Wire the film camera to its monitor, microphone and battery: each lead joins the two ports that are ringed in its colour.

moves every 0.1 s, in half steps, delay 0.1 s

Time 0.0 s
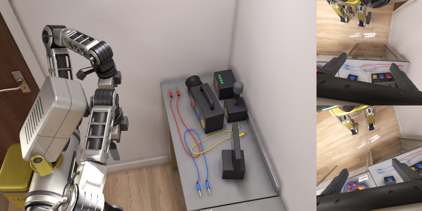C550 R447734405500600500502500600110e438693335 L438734454500600500502500600110e386698502

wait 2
L501500504498498499500
L505500511495494497500
L509498518493488496500
L510498524490484494500
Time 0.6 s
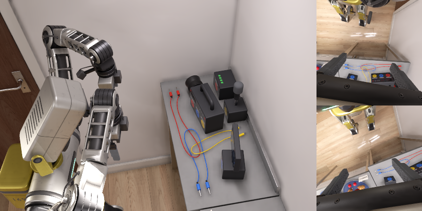C550 R447734405500600500502500600110e438693335 L438734456501600498500502600110e386699503

L512500530488482495500
L515504535484480494500e488536526
L519506541482476492500
L521510544480474493500
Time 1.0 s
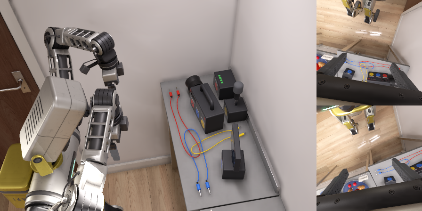C550 R447734405500600500502500600110e438693335 L442735463507599487484514598110e383709510

L524516546478472495500
L528524545477472498500e500564533
L533530541475472500500
L536538536473472501500
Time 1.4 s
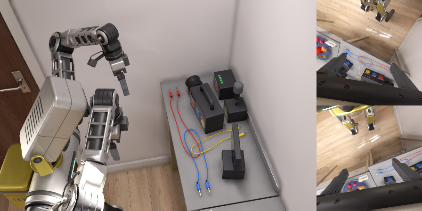C550 R447734405500600500502500600110e438693335 L447738472513596474467529590110e383720516

L542544529472474503500e530586530
L550550518473478507500e543582522
L555556505476480510500e554582517
L561560487479484514500
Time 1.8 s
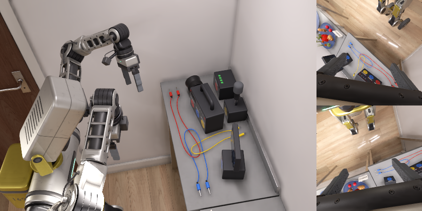C550 R447734405500600500502500600110e438693335 L458749478517588455448547571110e393742523

Re500500498 L564560469483488515500e576568499
L567562454485492516500e578554491
L569554437491496515500e588544482
L567556423498498517500e598538471
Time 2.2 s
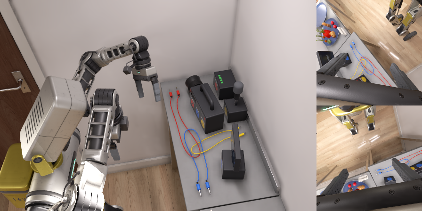C550 R447734405500600500502500600110e438693335 L471761472512583446438549561110e407753522

L562550412504502516500e600526462
L556546401510504514500e600510454
L551542398517504510500e598496446
L544536398524506506500e594484439
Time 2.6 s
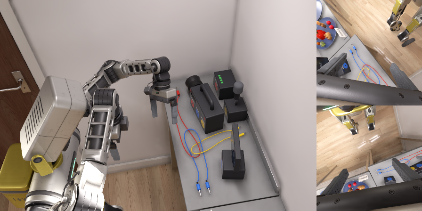C550 R447734405500600500502500600110e438693335 L485773449499586450433537564110e434759509

L537532402527506501500e588474432
L530528408530504497500e579466428
L526522417535504493500e567460429
L523518428536502489500e558450426
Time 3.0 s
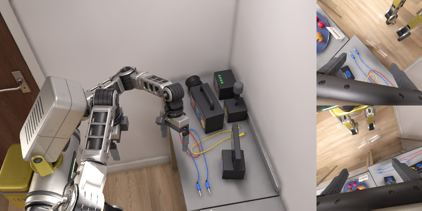C550 R447734405500600500502500600110e438693335 L492780430497594467435523572110e448754498

L524516440535502485500e546446429
L523512451536500480500e536448431
L523504459534500479500e528450433
L525500467531500478500e519448437
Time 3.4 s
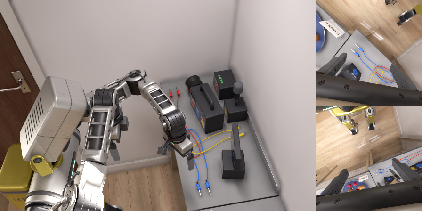C550 R447734405500600500502500600110e438693335 L497783416508600495438509578110e459742481

L525498475529498476500e514454441
L522494482527498477500e509456444
L519492487524500480500e504462451
L518490491520500482500e500468461
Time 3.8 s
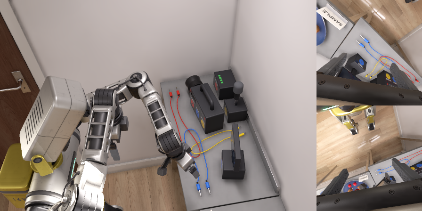C550 R447734405500600500502500600110e438693335 L502783410526595518438502578110e462732467

L517490494515500484500e500476469
L513490495511500487500e498482478
L507494496508500492500e499488482
L504496499505500495500
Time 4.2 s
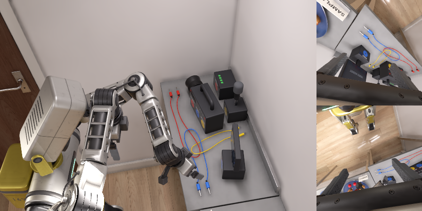C550 R447734405500600500502500600110e438693335 L506780408538588530438500578110e462726459

L502498500
hold
hold
hold
B500500504
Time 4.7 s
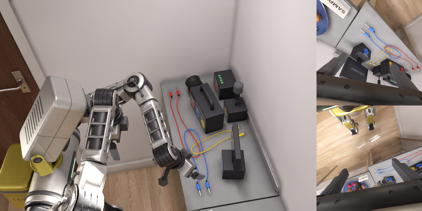C550 R447734405500600500502500600110e438693335 L507780408539587531438500578110e462725459

B500500512
B500500521
L500500502500498500500 B500500529
B500500536
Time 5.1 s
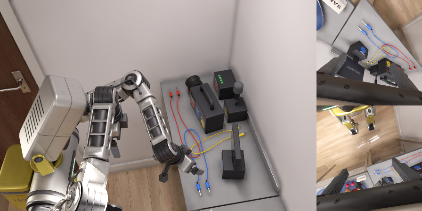C550 R446734409500600500496500600110e441693338 L506780415537587533433500574110e458725463

L499500502 B500500544
B500500551
R499500502 B500500557
B500500563
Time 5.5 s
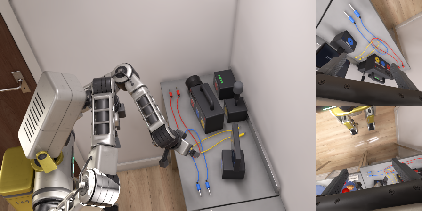C550 R443734419500600500481500598110e449693349 L500780435531587539422500563110e446725475

L500500500 B500500568
B500500572
B500500575
B500500578
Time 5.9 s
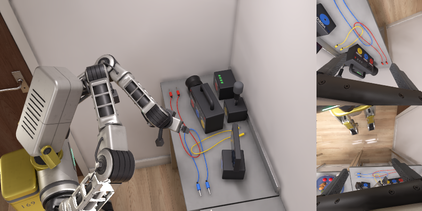C550 R437734431500600500463500593110e455693361 L490780458523587544412500547110e432725485

B500500580
B500500581
B500500581
B500500579
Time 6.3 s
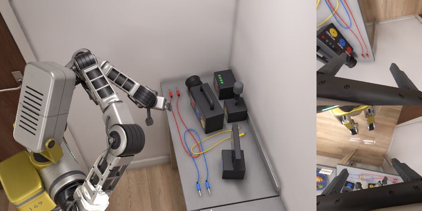C550 R426734445500600500441500581110e461693380 L471780483512587548403500524110e408725495

B500500577
R500500500 B500500575
B500500572
B500500567
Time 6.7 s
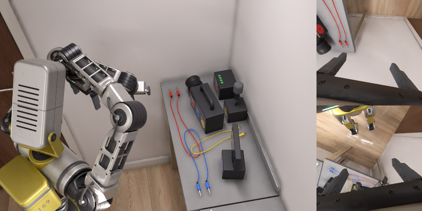C550 R412734454500600500424500565110e461693401 L447780503500587550400500500110e383725499

B500500562
B500500556
B500500550
B500500543
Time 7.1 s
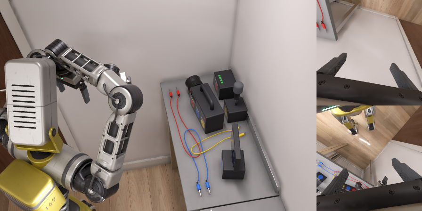C550 R400734460500600500413500549110e458693417 L426780513491587549402500481110e362725498

B500500535
L502500500 B500500527
R502500500 B500500519
B500500511
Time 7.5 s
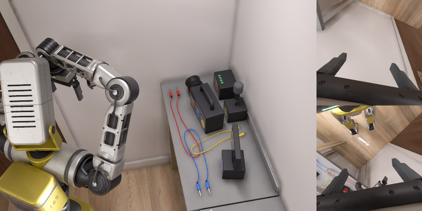C550 R393734462500600500408500540110e455693426 L413780518486587548404500471110e349725495

R502500500 L502500500 B501500502
B506500491
B514500478
L502502501 B523499466
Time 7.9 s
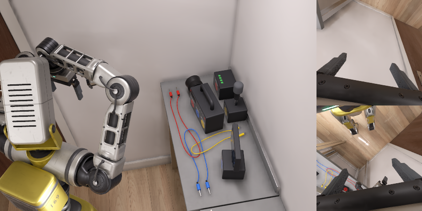C550 R396734463500600500409500542110e457693427 L417780519487587548404500473110e353725499

B530499456
L504502501500502500500 B536498446
R502500500 B542498438
B546497432
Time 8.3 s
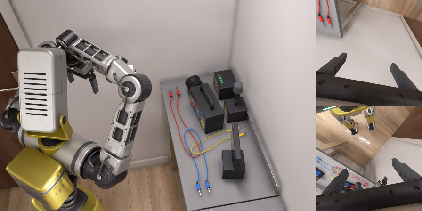C550 R414734473500600500417500556110e469693428 L444780525495587550400500490110e377725515

B548497428
R502500500 L502500500 B550496425
B550496424
B549497426
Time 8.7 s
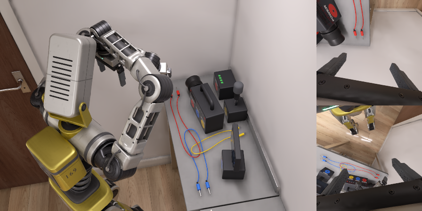C550 R443734482500600500432500573110e485693425 L484780526507587549401500513110e416725531

B546497431
B542497437
B537498444
B531499453
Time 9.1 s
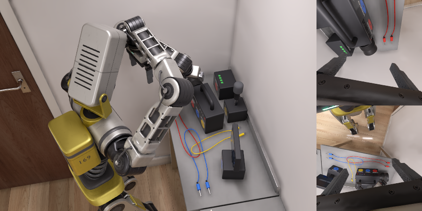C550 R466734485500600500446500584110e496693421 L514780520515587547405500530110e444725537

B524499464
L496498501 B516499476
B508500488
R496500501 L496498501
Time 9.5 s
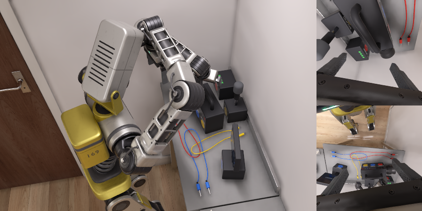C550 R480734484500600500455500589110e504693417 L530780514520587546408500540110e467725538

hold
hold
hold
hold
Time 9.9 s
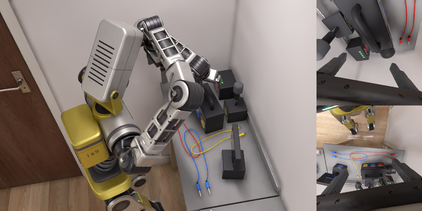C550 R479734484500600500455500589110e503693418 L530780514520587546408500540110e466725538

hold
R500502502 L500500500498500500460
R502508508502496500500 L498498500492500502460
R504520516504492499495 L496498499485498506460
R507538529508486498500 L494494500472498511460
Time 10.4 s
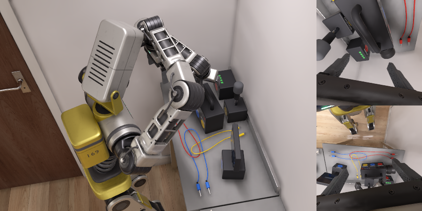C550 R479735485500600501453499588110e504694419 L529780514519589542408501540070e466726540

R514558540512480497483 L493492498459498517460
R516574547514476497500 L491488498453496518460
R517586549516474496487e526534520 L491490498455496518469
R517590551516474496500e524536521 L493494498466498513500
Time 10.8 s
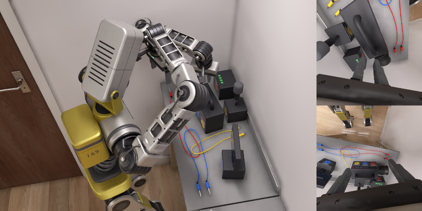C550 R482749494502599510440493579081e510701423 L528778514506599514407501537007e463730545

R517588551515474494488 L495500497480498509500
R516586554515474494500 L498500499491498504500
R516586556516474492487
R517586558516474490500
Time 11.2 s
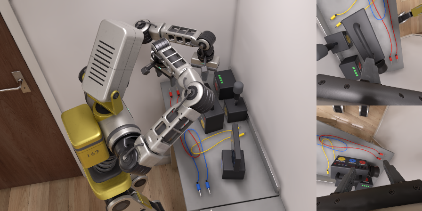C550 R486769506503598522425488565056e514711429 L527777514500600500407500536000e463732546

R517582558514476490487
R517582560514476490500e503544534
R518582562516476490492e501546535
R518582562516476490500e499550535
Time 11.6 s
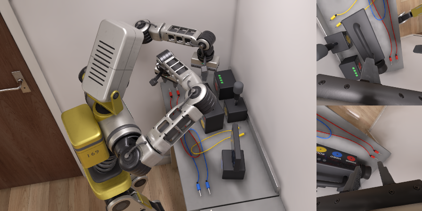C550 R490788519505594533413488547034e516722438 L527777514500600500407500536000e463732546

R520582561515476488500
R520582561515476486500
R517580560515476486500
R515574552513478486500
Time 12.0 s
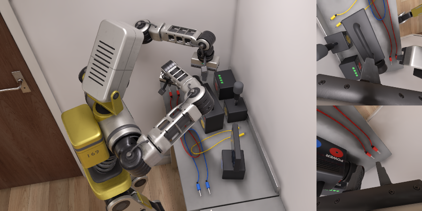C550 R494806532506590544404493528034e514734446 L527777514500600500407500536000e463732546

R515564542513482486500
R511546528510488489500
R506526515507492494500
R504512507
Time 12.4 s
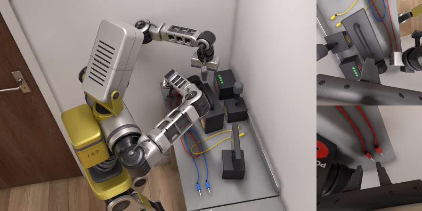C550 R496818540508586551401499516034e513742449 L527777514500600500407500536000e463732546

hold
hold
hold
R501514506
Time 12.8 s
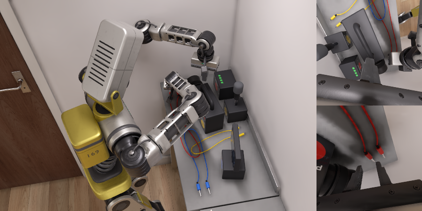C550 R497820541508585553401500515034e513743450 L527777514500600500407500536000e463732546

R503530512500502500500e494534510
R501542514e494548510
R501544512500502500500e490548511
R502538508e493544506
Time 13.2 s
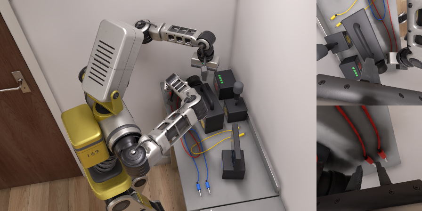C550 R497828543508585552401500516034e511752452 L527777514500600500407500536000e463732546

R501528504e499538496 L500500500
R500516500
hold
hold
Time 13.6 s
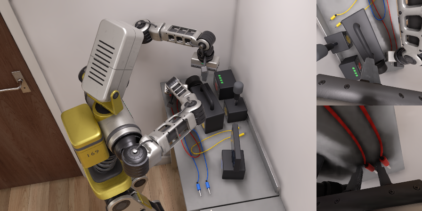C550 R497832544509585552401500516034e511757451 L527777514500600500407500536000e463732546

R500504500498500500466
hold
R500504500500500500500
hold
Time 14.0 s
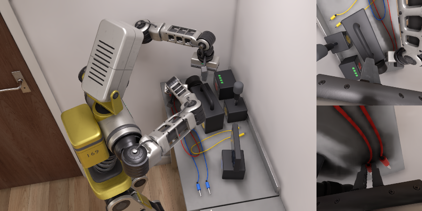C550 R497832544509585552401500516013e511757451 L527777514500600500407500536000e463732546

hold
hold
R500496500 L500508500
R500486498 L500518500
R496468491500504500500 L499534502
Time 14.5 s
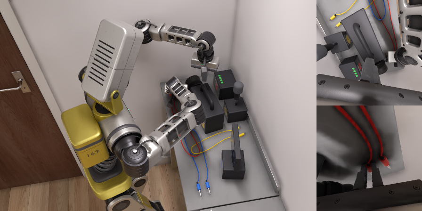C550 R497831544509585552401500516013e511756451 L527779514500600500407500536000e463733546

R491456480499510502500 L499542502
R487454466499522504500 L499536502
R486456454500534506500 L500524500
R488462443501546510500
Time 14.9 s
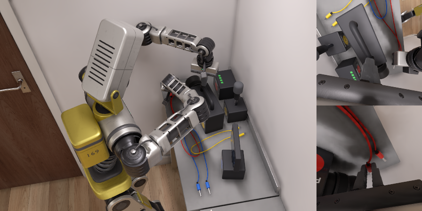C550 R494821537514585550405497532013e514747448 L527787514500600500407500536000e463736547

R492470436501556512500 L500504500
R499476432502560510500 L500508500
R505480431506558509500 L500512500
R513486431510558508500 L498512500499500502500
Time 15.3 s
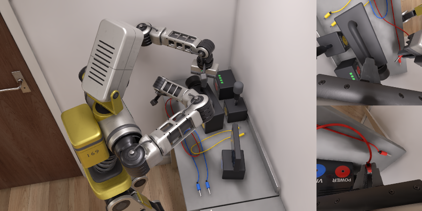C550 R493815524527586544424490564013e517743445 L527788514500600500407500536000e463737547

R520490431510558508500 L498510500
R524494438512556505500 L498512500500500502500
R527496450512550505500 L496514501501500504500
R523500467509534504500 L494520501500502506500
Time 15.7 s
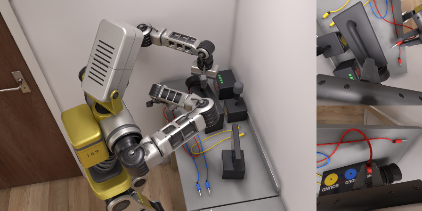C550 R498813508541583537462479590013e522742438 L526790514499600500407499536000e463738547

R516502483506520500500 L492524502
R509502494502510500500
hold
hold
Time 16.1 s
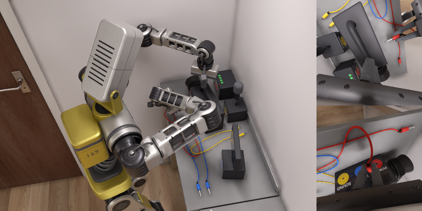C550 R500813506545582535471476593012e522743437 L526790514499600500407499537000e463738547

R500500502500500500500
L492524502500500506500
R500506506
R496518516
R494530524
R493536529
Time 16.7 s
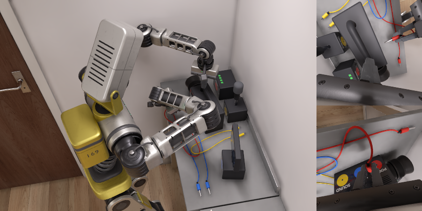C550 R500815507545582535471476593012e522744439 L526790514498600499407499536000e463738547

R499534527
R504526526
R511518520
R517508512
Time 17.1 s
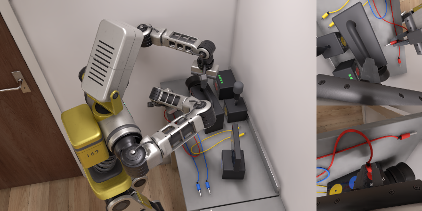C550 R500822513545582535471476593012e519749443 L526790514498600499407499536000e463738547

R523502511
R525500510
R525500508
R525500508
